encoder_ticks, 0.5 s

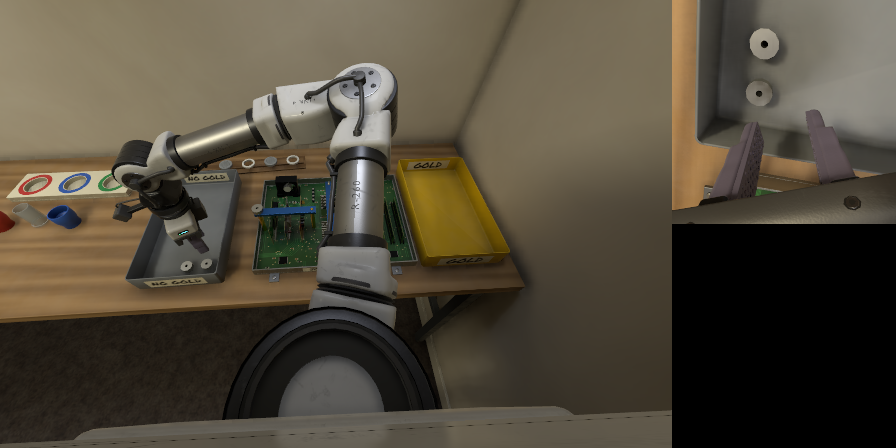R joints 15 107 -99 115 -78 75 -20, 572 298 900, -1 1 -100, 89 46 0, 36. Torso joints 629. Base. Head -2 54. Camera 243 -3 1410, 58 -2 -81, -4 -100 0
2218,3261,926,3358,1161,2901,1823,36,629,0,0,2048,2022,2668

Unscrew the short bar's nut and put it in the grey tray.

2383,3282,996,3364,1206,2954,1907,42,629,0,0,2048,2022,2668
